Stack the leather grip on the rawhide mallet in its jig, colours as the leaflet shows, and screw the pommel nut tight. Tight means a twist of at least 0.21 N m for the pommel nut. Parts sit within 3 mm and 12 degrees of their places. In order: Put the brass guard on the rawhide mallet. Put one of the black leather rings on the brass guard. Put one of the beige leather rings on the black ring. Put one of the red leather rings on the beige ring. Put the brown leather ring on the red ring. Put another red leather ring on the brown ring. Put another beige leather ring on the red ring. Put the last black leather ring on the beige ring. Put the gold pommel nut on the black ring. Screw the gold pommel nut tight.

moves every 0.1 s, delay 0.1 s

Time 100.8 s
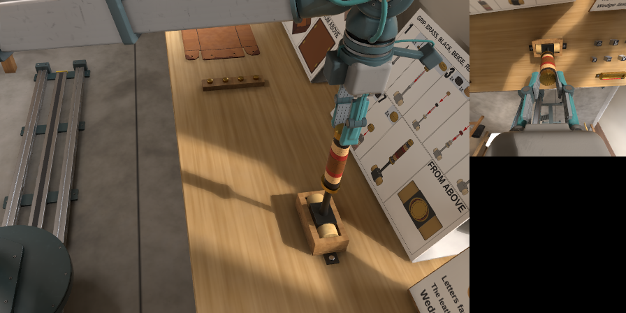C546 R544607377500600500507500400029e520556382

hold
hold
R500500500500500500510
R500500500500500500509
hold
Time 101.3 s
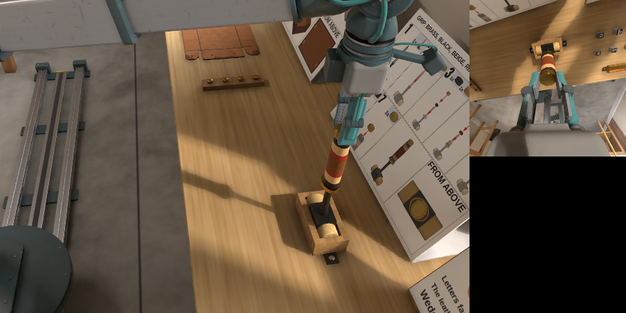C546 R544607377500600500499500400029e520556382

hold
R500500500500496500500
R500500500500475500500
R500500500500452500500
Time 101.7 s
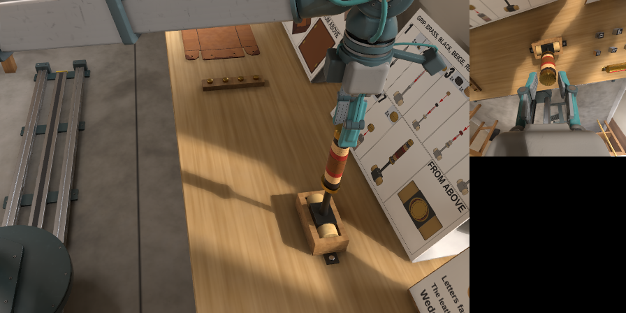C546 R544607377500600500500500400038e520556382

R500500500500434500500
R500500500500428500500
R500500500500426500500
R500500500500426500500
